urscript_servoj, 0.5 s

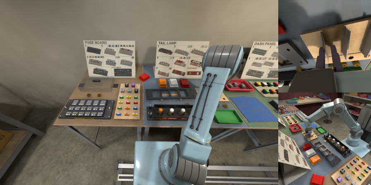R joints 16 40 -27 92 5 63 -68, 519 -302 36, 0 1 -100, 0 -100 -1, 15. Torso joints 431. Base. Camera 18 186 576, 66 1 -76, 2 -100 0
servoj([0.2771, 0.6935, -0.4752, 1.6089, 0.0802, 1.0963, -1.1828])
rq_move(201)
set_torso([0.431])
set_base([0.000, 0.000, 0.0000])

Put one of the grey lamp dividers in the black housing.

servoj([0.2773, 0.6931, -0.4755, 1.6083, 0.0794, 1.0975, -1.1831])
rq_move(255)
